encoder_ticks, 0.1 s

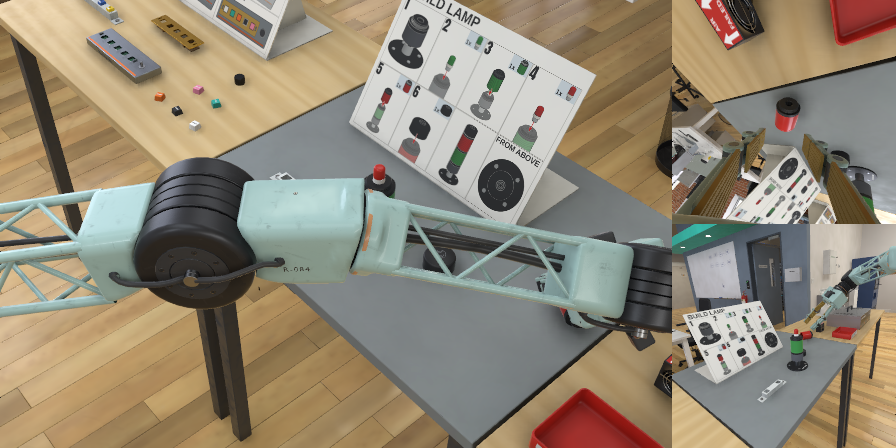R joints 57 71 31 46 78 -117, 835 -806 110, 62 34 -71, -68 69 -25, 73. Torso joints 78. Base. Camera -48 -996 1009, 59 42 -69, 58 -81 0
2697,2862,2402,2570,2941,713,73,78,0,0,2048

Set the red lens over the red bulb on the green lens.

2695,2853,2423,2565,2921,707,73,78,0,0,2048
